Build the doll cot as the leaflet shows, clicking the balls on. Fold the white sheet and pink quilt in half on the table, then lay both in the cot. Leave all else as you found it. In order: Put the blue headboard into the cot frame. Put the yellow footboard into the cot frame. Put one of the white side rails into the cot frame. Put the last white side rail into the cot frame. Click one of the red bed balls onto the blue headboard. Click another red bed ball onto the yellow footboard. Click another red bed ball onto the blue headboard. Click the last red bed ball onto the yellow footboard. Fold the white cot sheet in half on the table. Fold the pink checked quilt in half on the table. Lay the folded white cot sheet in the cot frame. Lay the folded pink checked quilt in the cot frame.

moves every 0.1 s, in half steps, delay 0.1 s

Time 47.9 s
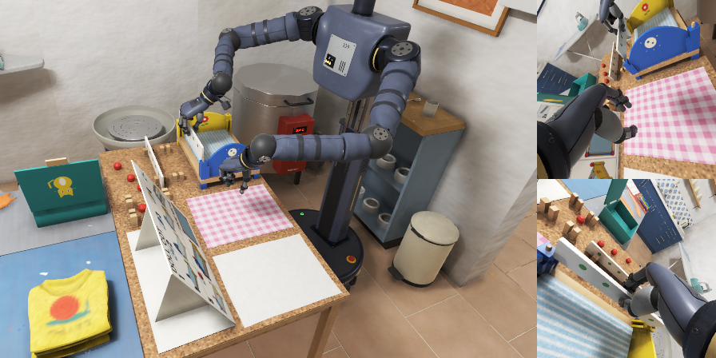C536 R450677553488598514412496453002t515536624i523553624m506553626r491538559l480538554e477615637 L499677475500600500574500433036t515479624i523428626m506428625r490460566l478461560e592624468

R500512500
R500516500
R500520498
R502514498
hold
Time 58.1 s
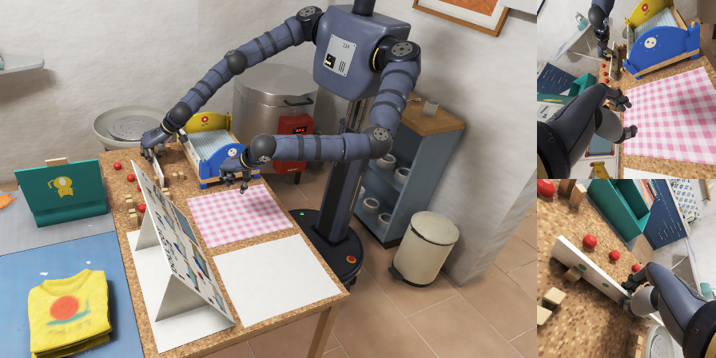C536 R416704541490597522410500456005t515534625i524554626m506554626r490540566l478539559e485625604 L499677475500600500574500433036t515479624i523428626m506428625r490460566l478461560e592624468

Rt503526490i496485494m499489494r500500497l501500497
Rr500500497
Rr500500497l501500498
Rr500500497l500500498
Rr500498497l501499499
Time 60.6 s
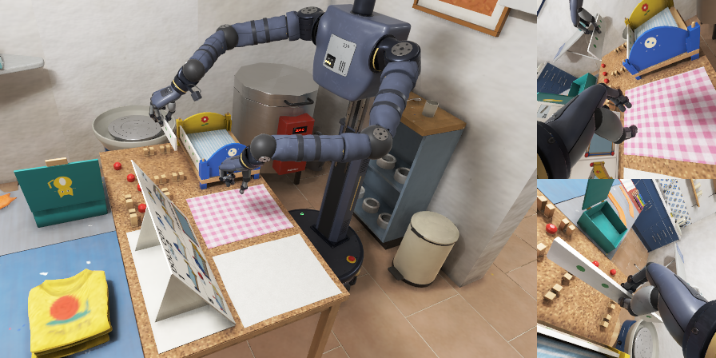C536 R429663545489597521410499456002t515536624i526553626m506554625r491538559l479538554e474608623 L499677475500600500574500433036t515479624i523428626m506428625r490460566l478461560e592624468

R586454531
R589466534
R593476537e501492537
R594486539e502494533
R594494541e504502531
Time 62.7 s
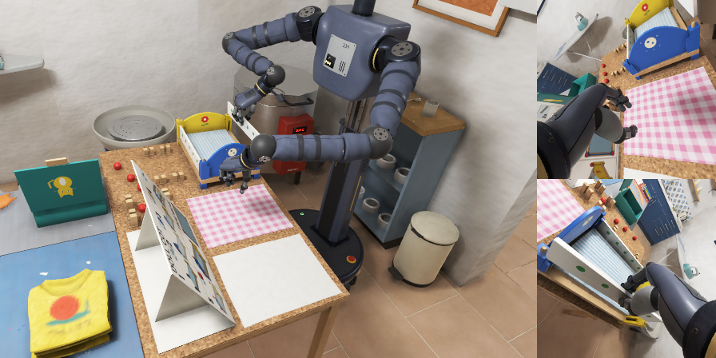C536 R497673576490597522410500456002t515536624i526553626m506554625r491538559l479538554e480620644 L499677475500600500574500433036t515479624i523428626m506428625r490460566l478461560e592624468

R499508504494508509500
R499518504495506507500
R500524502497504504500e502508498
R500516500
R500504500
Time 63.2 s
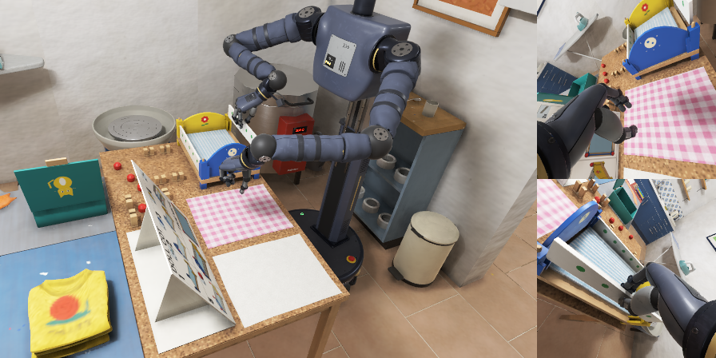C536 R497677577486597519408494460002t515536624i526553626m506554625r491538559l479538554e480622643 L499677475500600500574500433036t515479624i523428626m506428625r490460566l478461560e592624468

hold
hold
R500504500
R500510500
R500512500
R502514500
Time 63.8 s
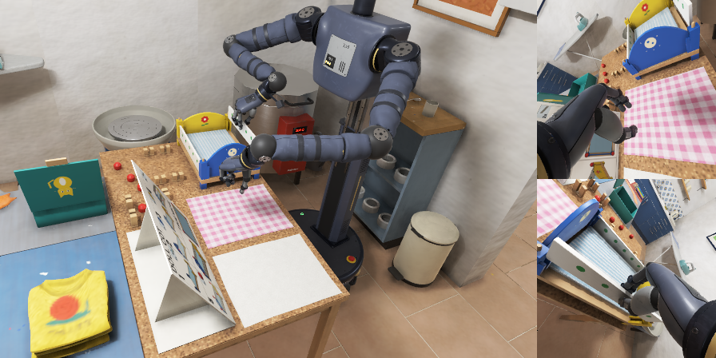C536 R497678577486597519408494461002t515536624i526553626m506554625r491538559l479538554e481623643 L499677475500600500574500433036t515479624i523428626m506428625r490460566l478461560e592624468

R502518500
R500520502
R500512502
hold
hold
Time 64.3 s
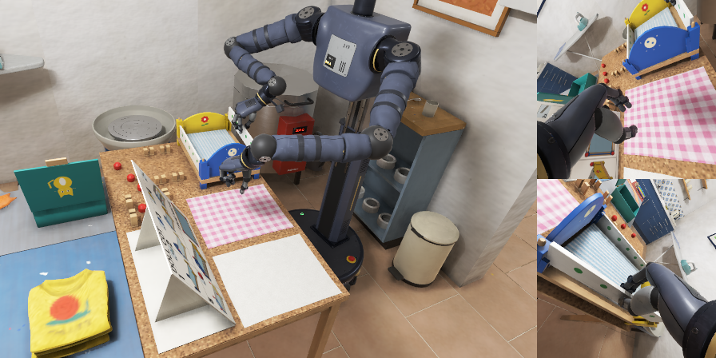C536 R497682576486597519408494460002t515536624i526553626m506554625r491538559l479538554e481624643 L499677475500600500574500433036t515479624i523428626m506428625r490460566l478461560e592624468

R500500502
R500496500
hold
hold
R500496500
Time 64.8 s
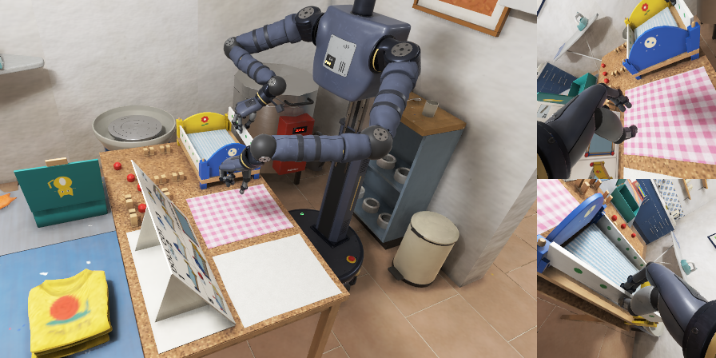C536 R497682576486597519408494461002t515536624i526553626m506554625r491538559l479538554e481625643 L499677475500600500574500433036t515479624i523428626m506428625r490460566l478461560e592624468

R500492502496500499500
R499488504492500498500
R499486504491500496500
R499488504493500496500
R499490504495500497500
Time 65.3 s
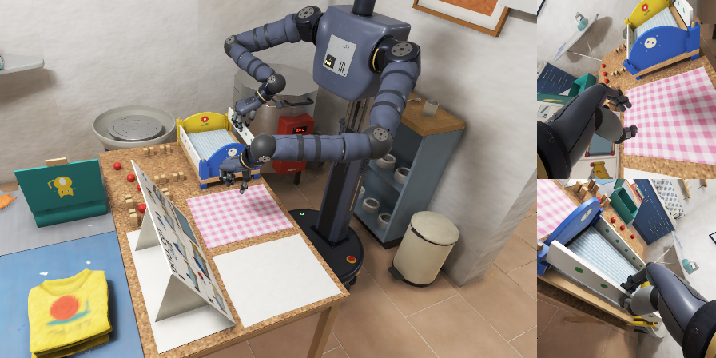C536 R497680577487598515408494461002t515536624i526553626m506554625r491538559l479538554e481623646 L499677475500600500574500433036t515479624i523428626m506428625r490460566l478461560e592624468

hold
hold
hold
R502500498502502502500
R502502498501502504500
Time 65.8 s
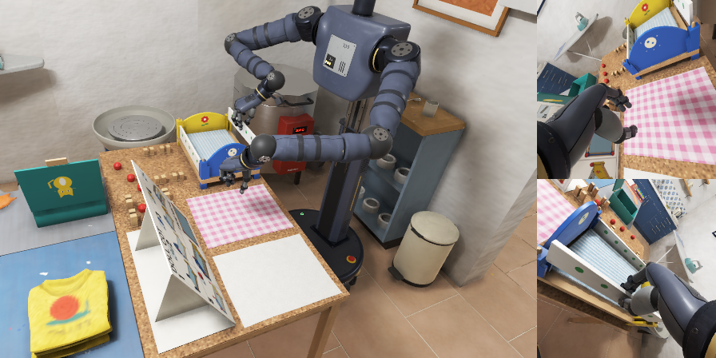C536 R497679577488599513408494461002t515536624i526553626m506554625r491538559l479538554e482622648 L499677475500600500574500433036t515479624i523428626m506428625r490460566l478461560e592624468

R502506498501500504500
R502510500
R502512500
R500512500
R500508500
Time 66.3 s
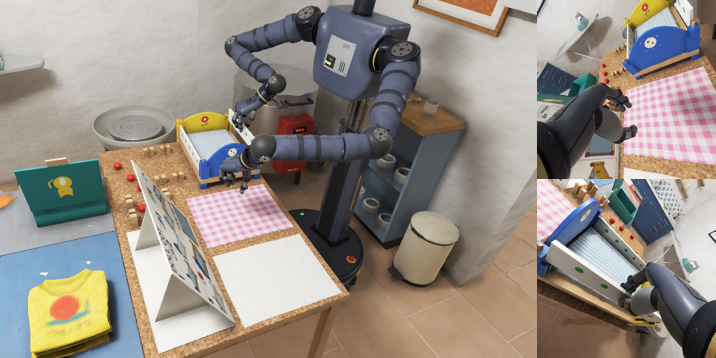C536 R497681577486598514408492461002t515536624i526553626m506554625r491538559l479538554e482624646 L499677475500600500574500433036t515479624i523428626m506428625r490460566l478461560e592624468

hold
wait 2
R500502500
R500506500e498496498
R500510500
R500510500
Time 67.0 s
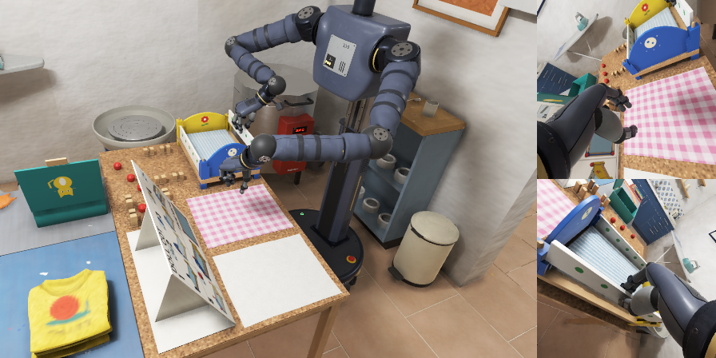C536 R497683577486598514408492461002t515536624i526553626m506554625r491538559l479538554e482624646 L499677475500600500574500433036t515479624i523428626m506428625r490460566l478461560e592624468

R502510500
R502510500
R500512500
R500510500
R500510500
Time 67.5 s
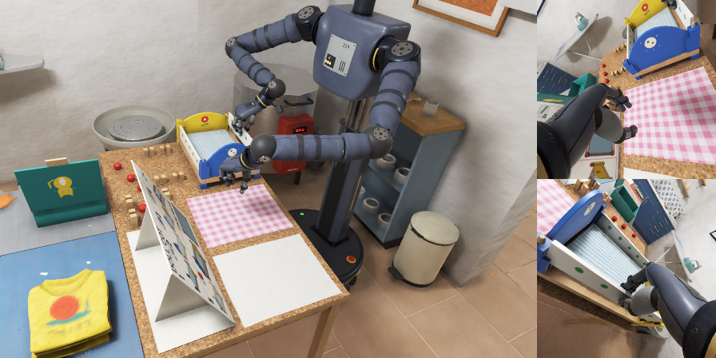C536 R497686577486598513408492461002t515536624i526553626m506554625r491538559l479538554e483625646 L499677475500600500574500433036t515479624i523428626m506428625r490460566l478461560e592624468

R500510500
R500510500
R500510500
R500510500
R502510500
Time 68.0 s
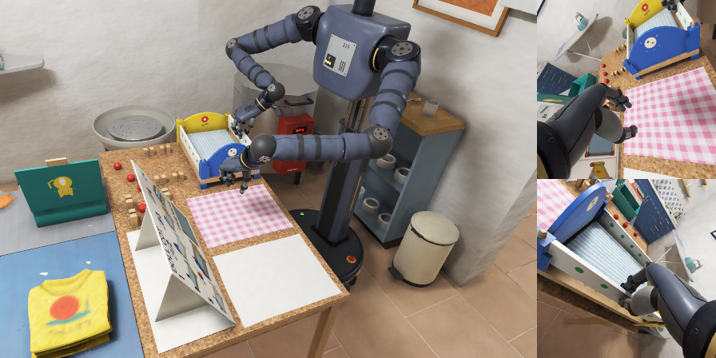C536 R497689577486598513408492461002t515536624i526553626m506554625r491538559l479538554e483626646 L499677475500600500574500433036t515479624i523428626m506428625r490460566l478461560e592624468

R502512500
R500512500
R500510500
R500510500
R500510500
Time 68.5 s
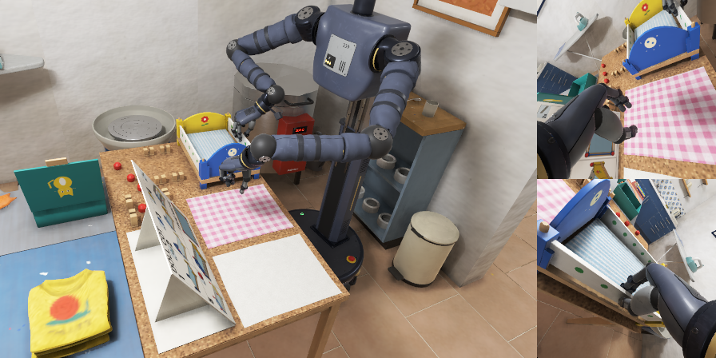C536 R497692577486598514408492461002t515536624i526553626m506554625r491538559l479538554e484628646 L499677475500600500574500433036t515479624i523428626m506428625r490460566l478461560e592624468

R500510500
R502510500
R502510500e497500493
hold
R500500500
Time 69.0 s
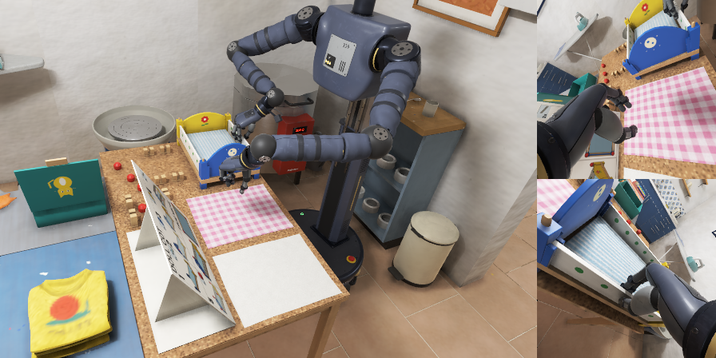C536 R497695577486598513408492462002t515536624i526552626m506554625r491538559l479538554e484628646 L499677475500600500574500433036t515479624i523428626m506428625r490460566l478461560e592624468

hold
hold
hold
hold
hold
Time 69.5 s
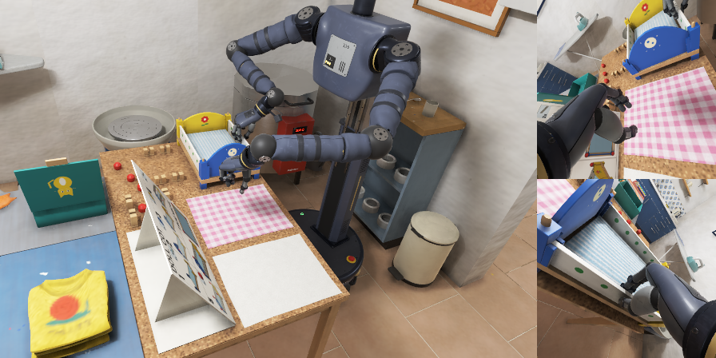C536 R497694577486598513408492462002t515536624i526553626m506554625r491538559l479538554e484628645 L499677475500600500574500433036t515479624i523428626m506428625r490460566l478461560e592624468

R500498500t503521492i496489496m499490495l500499500
R500496500t501509497i498496498m500496498l500499500
R500494500t500499500i500501500m500501500l500501500
R500490500t500498500i500502500m500502500l500501500
R500476500t500497500i500503500m500503500
R500460500t500497500i500504500m500504500
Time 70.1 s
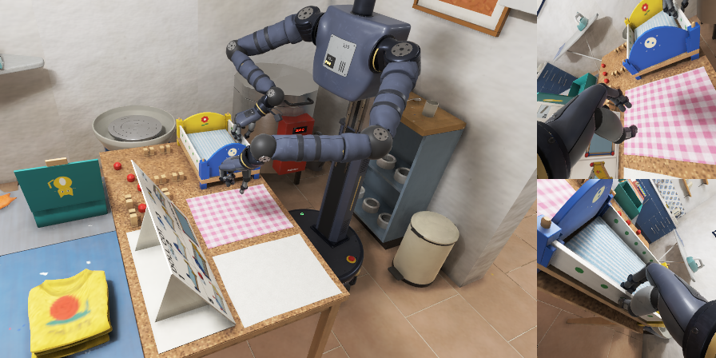C536 R497693577486598514408492461006t515534625i526554626m506556625r490537559l479538554e484628646 L499677475500600500574500433036t515479624i523428626m506428625r490460566l478461560e592624468

R496442497t500491500i500514500m500509500r500501503l501500502
R488430489500498498500t500488500i500516500m500513500l500501503
R473428472497494495500t500492500i499512499
R458434455495490495500i498505499r500501504l500501503
R454442444491484492500e482454496
